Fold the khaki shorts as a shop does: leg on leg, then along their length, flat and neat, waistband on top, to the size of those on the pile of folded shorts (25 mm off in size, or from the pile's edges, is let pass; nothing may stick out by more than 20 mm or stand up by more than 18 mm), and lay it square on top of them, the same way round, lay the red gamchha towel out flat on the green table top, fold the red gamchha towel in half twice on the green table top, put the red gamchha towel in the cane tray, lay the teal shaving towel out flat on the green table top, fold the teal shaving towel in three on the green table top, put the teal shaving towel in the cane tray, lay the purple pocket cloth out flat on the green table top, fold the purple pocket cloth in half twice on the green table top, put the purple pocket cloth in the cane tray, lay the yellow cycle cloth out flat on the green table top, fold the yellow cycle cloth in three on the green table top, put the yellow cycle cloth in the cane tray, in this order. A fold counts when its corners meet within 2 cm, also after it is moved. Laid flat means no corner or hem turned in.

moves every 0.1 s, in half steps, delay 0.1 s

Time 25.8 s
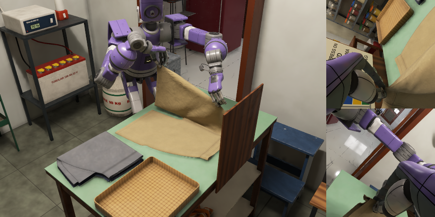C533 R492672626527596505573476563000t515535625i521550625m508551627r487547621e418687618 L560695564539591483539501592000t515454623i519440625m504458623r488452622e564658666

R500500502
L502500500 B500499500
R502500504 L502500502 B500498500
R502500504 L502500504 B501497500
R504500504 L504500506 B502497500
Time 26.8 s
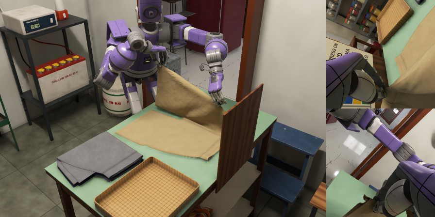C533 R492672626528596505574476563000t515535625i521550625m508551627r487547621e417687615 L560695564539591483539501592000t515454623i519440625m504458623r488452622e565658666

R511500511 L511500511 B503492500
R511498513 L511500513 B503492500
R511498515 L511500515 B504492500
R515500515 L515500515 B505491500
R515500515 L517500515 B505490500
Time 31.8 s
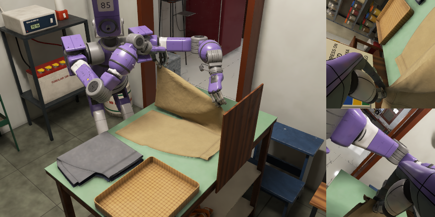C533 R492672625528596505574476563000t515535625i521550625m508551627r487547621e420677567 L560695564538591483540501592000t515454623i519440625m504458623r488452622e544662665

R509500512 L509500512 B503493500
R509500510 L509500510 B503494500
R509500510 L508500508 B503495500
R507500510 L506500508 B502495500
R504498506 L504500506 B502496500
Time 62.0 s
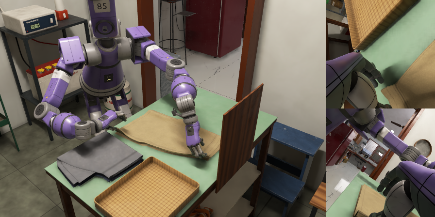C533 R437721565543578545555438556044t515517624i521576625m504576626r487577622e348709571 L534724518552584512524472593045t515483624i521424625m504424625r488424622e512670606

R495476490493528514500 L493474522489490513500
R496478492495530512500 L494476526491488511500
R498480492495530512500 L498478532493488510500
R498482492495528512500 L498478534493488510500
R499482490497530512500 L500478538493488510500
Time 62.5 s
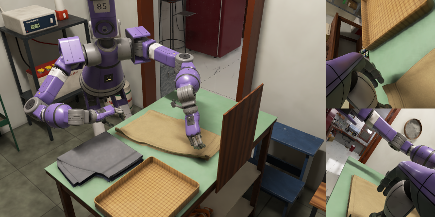C533 R436716562542586529575449542044t515517624i521576625m504576626r487577622e338703572 L532718525543590509517482597045t515483624i521424625m504424625r488424622e523667617

R501486490497530510500 L501482542493488510500
R503486490495530510500 L503482546493488510500
R503486490495528512500 L503484548493488510500
R503488490495528514500 L503486548493488510500
R505490490495530512500 L505488548493488510500
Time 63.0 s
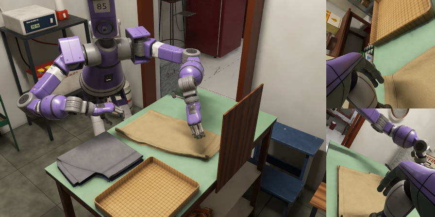C533 R436713559538591515588459523044t515517624i521576625m504576626r487577622e332697572 L532714536534594507508490599045t515483624i521424625m504424625r488424622e532667630

R507490490495530512500 L505486548493488510500e525492555
R508490492495530512500 L503488548493488510500
R510490491495530512500 L503488546493488510500
R510492491497530512500 L503492544493488510500
R510494493497530512500 L502492540493490510500
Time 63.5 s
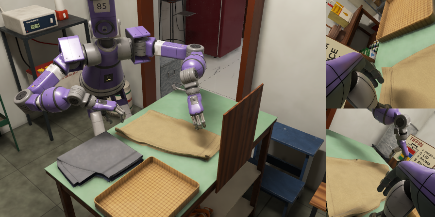C533 R438711556530595502595470499044t515517624i521576625m504576626r487577622e332692570 L533711548525597503498498600045t515483624i521424625m504424625r488424622e537666644

R512494491497530512500e517490483 L500494536495488510500
R512494491501530510500 L498494534494488508500
R512494491505530510500 L498496532496488508500
R513494491504532508500 L498496532498488508500
R515494491504532508500 L498496530500488508500
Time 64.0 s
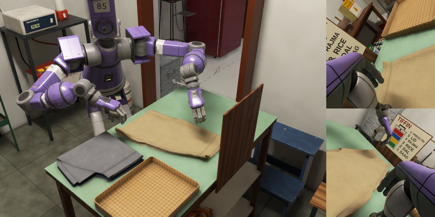C533 R441709554520598496594479473044t515517624i521576625m504576626r487577622e337692566 L533709557517599501487501599045t515483624i521424625m504424625r488424622e540666654

R515496491504532508500 L498496530498488508500
R515496491504532508500 L498496530498486508500
R515496491504530508500 L498496530498488508500
R517496489505530510500 L496496528498488506500
R519496489505530510500 L498496528498488506500
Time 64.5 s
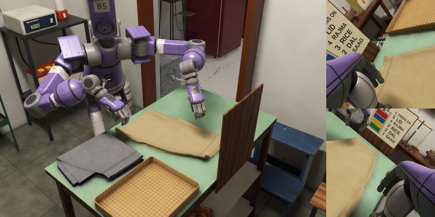C533 R444708551512599496584487447044t515517624i521576625m504576626r487577622e349693561 L532708565510599501476502597045t515483624i521424625m504424625r488424622e541666661

R519496489504532508500 L498496528498488508500
R519498491504532508500 L498498526498488508500
R519498491505530510500 L496498526498488508500
R521498489505530510500 L496498526498488508500
R521498491504530508500 L497500524500488506500
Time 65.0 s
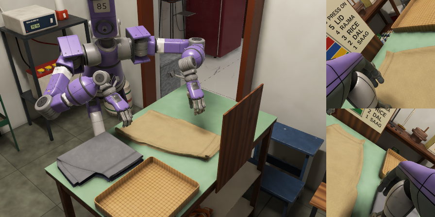C533 R449708548503600498566496425044t515517624i521576625m504576626r487577622e364693557 L531707572503600500465501594045t515483624i521424625m504424625r488424622e541665668

R520498493504524506500 L497500518500490506500
R514500495502518504500 L499500514500492504500
R506500498
R502500498500504502500 L498500502
hold
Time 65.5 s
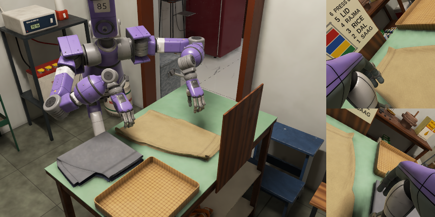C533 R452707547500600500555500417044t515517624i521576625m504576626r487577622e371692556 L530708575500600500460500592045t515483624i521424625m504424625r488424622e541665670

R500500500
B500500501
B497497508
B491491522
B485484539
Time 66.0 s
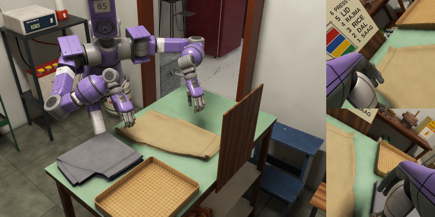C533 R454708548499600500557501418044t515517624i521576625m504576626r487577622e372692555 L531708578500600500458500591045t515483624i521424625m504424625r488424622e539665674

L496496502498500500500 B480478554
B476474565
B474472571
B474471572
B474471571
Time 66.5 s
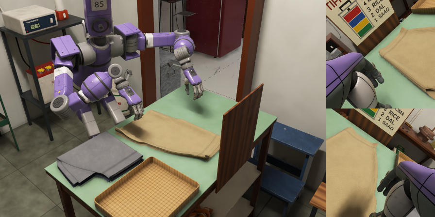C533 R461707566500600500574500433044t515517624i521576625m504576626r487577622e381692554 L530707613500600499438501579045t515483624i521424625m504424625r488424622e516665708

B476473566
B479477557
L500500500 B485483542
B490490527
hold
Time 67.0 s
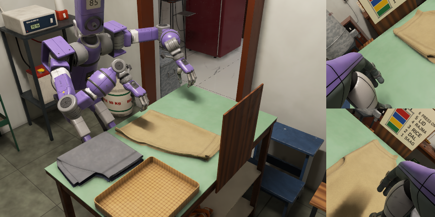C533 R464707581500600500585500448044t515517624i521576625m504576626r487577622e388692555 L523707639501600499425501566045t515483624i521424625m504424625r488424622e493665731

hold
hold
hold
hold
hold
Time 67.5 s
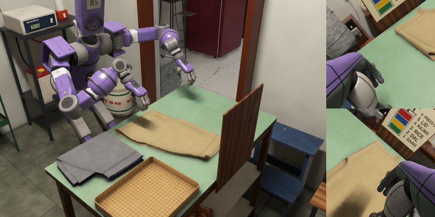C533 R465707581500600500585500448044t515517624i521576625m504576626r487577622e388692555 L524707640500600499425501566045t515483624i521424625m504424625r488424622e493665731

hold
R500502500i500501500m500501500 L500500498i500499500m500499500r500499500
R496506498t500494500i500506500m500506500r500506500 L495504488t500506500i500494500m500493500r500493500
R492514496500498500500t500489500i500512500m500512500r500512500 L492508474t500512500i500488500m500488500r500488500
R490524493500496500500t500488500i500512500m500512500r500512500 L487512457500502500500t500512500i500489500m500488500r500488500
R485532491500496500500 L487516445500504500500m500493500
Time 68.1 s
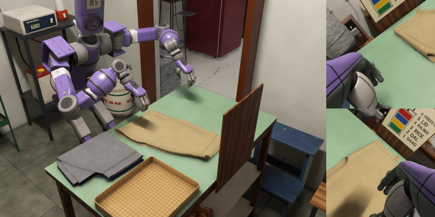C533 R464709581500600500586500449059t515510624i521584625m504584626r487585622e386693554 L523708636500600499425501566060t515491624i521415626m504415625r487415622e495666727

R483534489500496500500 L484518439i500497500
R483534489500494500500 L484520439500502500500
R483534487500494500500 L484520435500502500500
R483534487500496500500 L486520437500504500500
R483534487500496500500 L488518437e513508441
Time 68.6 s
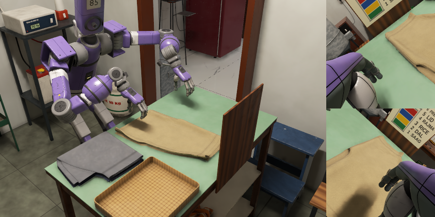C533 R460718578500600500588500452070t515504624i521589625m504589626r487590622e377697554 L519713621500600500427500568070t515496624i521411626m504411625r487410622e500670712

R483534485500494500500 L488520439500504500500e510506439
R485532485 L490518438
R485534485500496500500 L490520436500502500500
R485532483 L492518438500502500500
R485534481500498500500 L492520438
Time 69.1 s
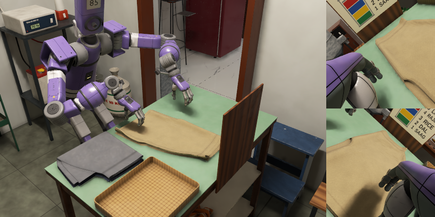C533 R456727574500600500590500456070t515504624i521589625m504589626r487590622e367700553 L516718604500600500429500570070t515496624i521411626m504411625r487410622e501673696

R485532481 L494522438500502500500
R485532483 L494522440500504500500
R487526487 L497518450
R489520489 L498512464
L499506482
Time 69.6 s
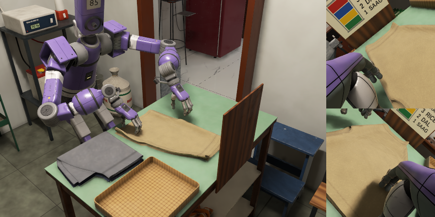C533 R452734570499600500590500456070t515504624i521589625m504589626r487590622e360701554 L514723590500600501430499572070t515496624i521411626m504411625r487410622e500676683

L500502494
R500500500
hold
hold
R496500496
R491500490
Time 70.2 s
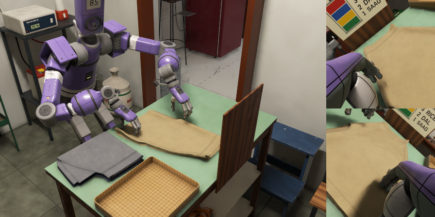C533 R451735569500600500590500456070t515504624i521589625m504589626r487590622e360701554 L514724588500600500430500572070t515496624i521411626m504411625r487410622e500676682

R487500485
R485502481e475484491
R481502477
R481500477
R481500479
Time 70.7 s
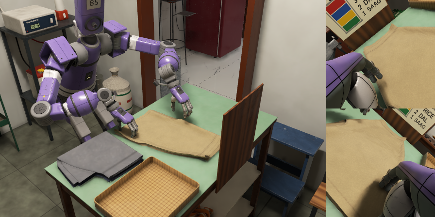C533 R447735565500600500590500456070t515504624i521589625m504589626r487590622e354698552 L514724588500600500430500572070t515496624i521411626m504411625r487410622e500676682

R481502477
R480502475
R478502475
R481500479
R485498483
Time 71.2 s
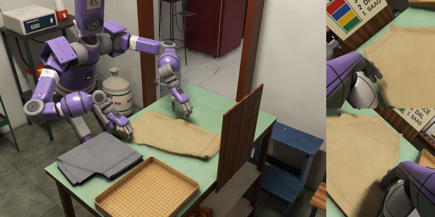C533 R442736559500600500590500456070t515504624i521589625m504589626r487590622e347694552 L514724588500600500430500572070t515496624i521411626m504411625r487410622e500676682

R493488486
R497480490
R500470492
R502466492
R506468492
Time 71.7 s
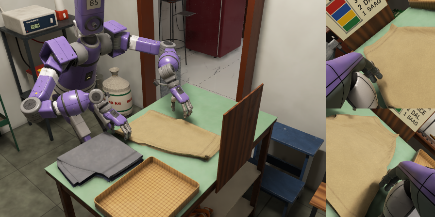C533 R441730556500600500590500456070t515504624i521589625m504589626r487590622e346691551 L514724588500600500430500572070t515496624i521411626m504411625r487410622e500676682

R508476494
R508482494500502500500
R512484493500504500500
R516486493500506500500
R517488491500506500500
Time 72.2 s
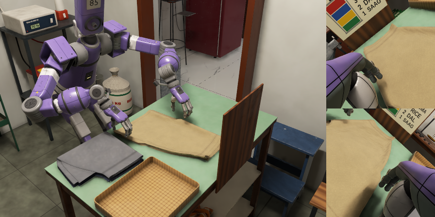C533 R444725554500600500589500454070t515504624i521589625m504589626r487590622e349691550 L514724588500600500430500572070t515496624i521411626m504411625r487410622e500676682

R519488489500506500500
R523490491500504500500
R527490490500504500500
R529492490500504500500
R529494490500506500500
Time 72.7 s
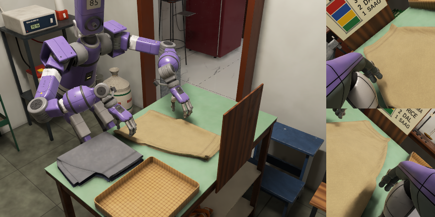C533 R450722552499600500587501450070t515504624i521589625m504589626r487590622e356692549 L514724588500600500430500572070t515496624i521411626m504411625r487410622e500676682

R533494490500506498500
R535494490
R537496490500504500500
R531498490498504500500
R524500495498504500500e524496501
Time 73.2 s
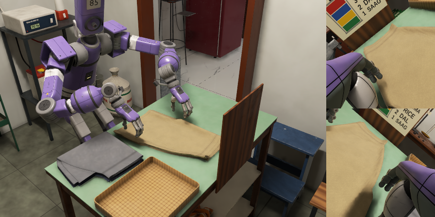C533 R459721549500600500585500447070t515504624i521589625m504589626r487590622e366693550 L514724588500600500430500572070t515496624i521411626m504411625r487410622e500676682

R512500497
hold
hold
R500500500
R504500500
R518500495500502500500 L500500496
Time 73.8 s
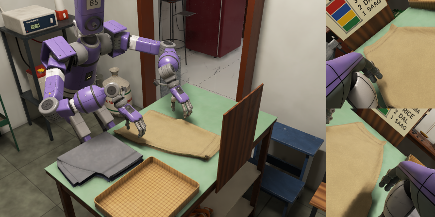C533 R460721548500600500584500446070t515504624i521589625m504589626r487590622e368692550 L514724588500600500430500572070t515496624i521411626m504411625r487410622e500676682

R534502492500504500500 L501502490500498500500
R553506489500506500500 L501504486500496500500
R565510486500508500500 L501508484500494500500e497496480
R563516486500510500500 L501512484500494500500
R553520487500510498500 L499512484500494500500
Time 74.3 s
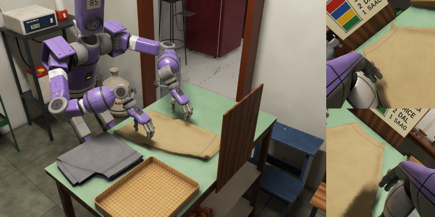C533 R473723545499600500581501441070t515504624i521589625m504589626r487590622e381693553 L514725585500600500428500569070t515496624i521411626m504411625r487410622e499676678

R541526490500510498500 L499518490500494500500
R532528492500510500500 L500520492500494500500
R518532497498508500500 L500526496500494500500
R508536500498506498500 L500532498
R502538500 L500534500
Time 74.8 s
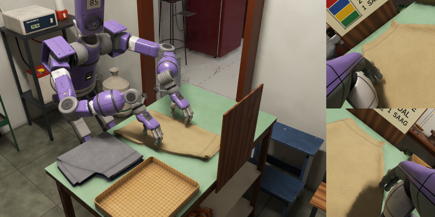C533 R480731544500600500576500435070t515504624i521589625m504589626r487590622e387696556 L514731583499600500424499565070t515496624i521411626m504411625r487410622e498679675

R500530498 L500530500
R500518500 L500518500
hold
hold
hold
R500504500 L500504500r500500499
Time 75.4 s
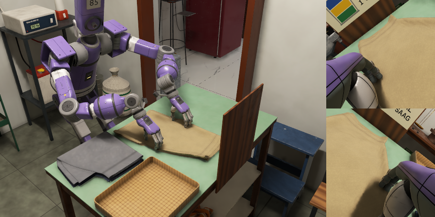C533 R480735544500600500576500435070t515504624i521589625m504589626r487590622e387697557 L514735583500600500424499566070t515496624i521411626m504411625r488410622e497681675

R500508500 L500508500
R500510500 L500510500
R500510500 L500510500
L500510500
hold
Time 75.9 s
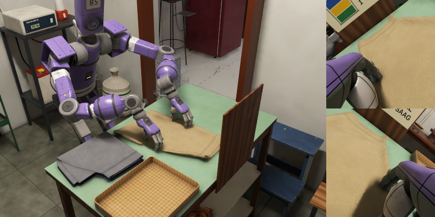C533 R480736544501600500576499435071t515504624i521590625m504590625r487590622e387698557 L514736583500600500425500566070t515496624i521411626m504411625r488410621e497682675

Lr499500501
Lm500499501
Rt500502500i500499500r500499500 Lt500498501m500500501r500502501
Rt500506500i500494500m500495500r500495500 Lt500494500i500504499m500505500r500505500
Li500504500
Ri500494500m500495500r500495500 Lt500496500i500505500m500505500r500505500
Rt500506500i500494500m500495500r500495500 Lt500495500i500506500m500505500r500505500
Ri500494500m500495500r500495500 Lt500495500r500505500
